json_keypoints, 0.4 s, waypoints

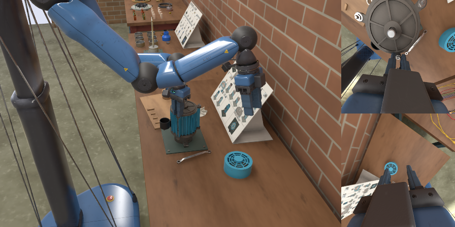R 652 -334 366, 17 -19 -97, -74 -67 0, 46. L 452 -56 195, 0 0 -100, 65 -76 0, 15. Base. Camera 284 -1138 906, 11 83 -55, 99 -14 -2
{"right": {"points": [631.6, -310.4, 481.7, 676.7, -311.4, 365.7, 627.5, -356.0, 366.0]}, "left": {"points": [452.4, -56.1, 314.5, 463.9, -69.9, 194.6, 441.0, -42.8, 194.5]}, "base": [0.0, 0.0, 0.000]}

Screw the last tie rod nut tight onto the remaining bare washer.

{"right": {"points": [631.7, -310.3, 481.7, 676.8, -311.3, 365.6, 627.6, -355.9, 365.9]}, "left": {"points": [452.2, -56.3, 314.8, 465.4, -55.6, 194.8, 439.0, -56.6, 194.8]}, "base": [0.1, 0.0, 0.000]}
